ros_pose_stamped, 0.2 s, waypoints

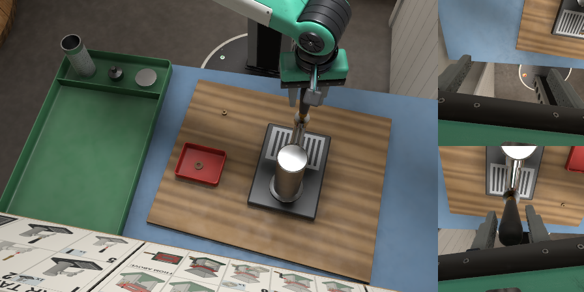R 554 209 1074, 0 1 -100, 32 -95 -1, 41. L 499 469 1219, 0 0 -100, 0 -100 0, 110. Camera 1019 225 1785, -41 -19 -89, -30 95 -6
right_pose: {position: {x: 0.5539, y: 0.2089, z: 1.0741}, orientation: {x: -0.987, y: -0.161, z: -0.002, w: 0.003}}
right_gripper: {position: 0.0411}
left_pose: {position: {x: 0.4985, y: 0.4687, z: 1.2192}, orientation: {x: 1.000, y: 0.000, z: -0.001, w: 0.000}}
left_gripper: {position: 0.1100}

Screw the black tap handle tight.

right_pose: {position: {x: 0.5541, y: 0.2091, z: 1.0751}, orientation: {x: -0.984, y: -0.176, z: -0.001, w: 0.003}}
left_pose: {position: {x: 0.4985, y: 0.4689, z: 1.2191}, orientation: {x: 1.000, y: 0.000, z: 0.000, w: 0.000}}
